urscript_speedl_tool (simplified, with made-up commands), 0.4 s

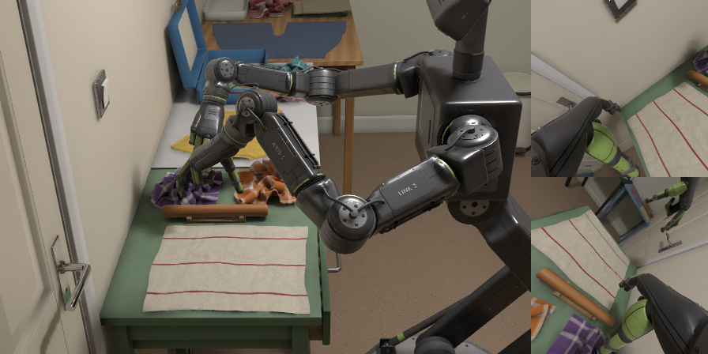R -177 870 1635, -26 96 7, -6 6 -100, 96, tips 15 -12 123, 23 106 124, 6 106 125, -10 41 66, -22 39 60. L -139 777 1311, 0 100 0, 100 0 -3, 96, tips 15 12 123, 23 -106 124, 6 -106 125, -10 -40 67, -22 -39 60. Base. Camera 1828, -2 50 87, 100 3 0

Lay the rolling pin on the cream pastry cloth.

right: speedl(in_tool([0.024, 0.040, 0.016, -0.13, 0.23, -0.04]), a=5)
right: rq_move(0)
right: set_thumb([0.000, 0.000, 0.000])
right: set_index([0.000, 0.000, 0.000])
right: set_middle([0.000, 0.000, 0.000])
right: set_ring([0.000, 0.000, 0.000])
right: set_little([0.000, 0.000, 0.000])
left: speedl(in_tool([0.000, 0.000, 0.000, 0.00, 0.00, 0.00]), a=5)
left: rq_move(0)
left: set_thumb([0.000, 0.000, 0.000])
left: set_index([0.000, 0.000, 0.000])
left: set_middle([0.000, 0.000, 0.000])
left: set_ring([0.000, 0.000, 0.000])
left: set_little([0.000, 0.000, 0.000])
set_base([0.000, 0.000, 0.000])
